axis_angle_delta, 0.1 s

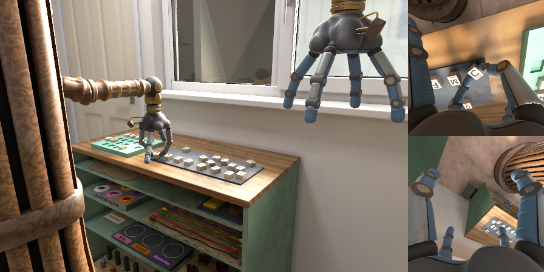R 416 -417 320, 0 0 -100, 0 100 0, 195, tips 0 -110 179, 109 0 179, 0 109 179, -109 0 179. L 458 334 32, 0 0 -100, -66 75 0, 24, tips 0 21 179, 143 0 161, 0 -23 179, -146 0 157. Base. Camera -180 -648 419, 66 70 -26, 73 -69 -1

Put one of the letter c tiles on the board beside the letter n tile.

right position: 0.0 0.0 0.0
left position: 0.0 0.0 0.0; gripper: 2.1; thumb: 0.0 -0.2 0.0; index: 0.3 0.0 -0.3; middle: 0.0 0.3 0.0; ring: 0.1 0.0 0.2
base: 0.0 0.0 0.0
